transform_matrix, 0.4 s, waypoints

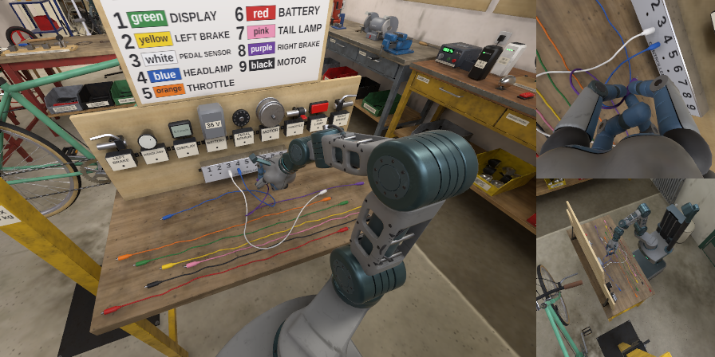R 518 -124 119, 54 19 -82, 27 -96 -5, 3, tips 0 -10 157, 20 0 157, 0 12 157, 23 0 98. Base. Head -27 43. Camera 13 125 670, 64 -33 -69, -46 -89 0
matrix: 0.797 0.268 0.542 0.518 0.194 -0.962 0.191 -0.124 0.573 -0.047 -0.819 0.119; gripper: 0.003; thumb: 0.000 -0.010 0.157; index: 0.020 0.000 0.157; middle: 0.000 0.012 0.157; ring: 0.023 0.000 0.098
base: 0.000 0.000 0.000
head: -0.479 0.758

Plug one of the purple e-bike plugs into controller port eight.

matrix: 0.764 -0.005 0.645 0.525 -0.010 -1.000 0.004 -0.187 0.645 -0.010 -0.764 0.110; gripper: 0.000; thumb: 0.000 -0.009 0.156; index: 0.019 0.000 0.156; middle: 0.000 0.009 0.155
head: -0.476 0.757
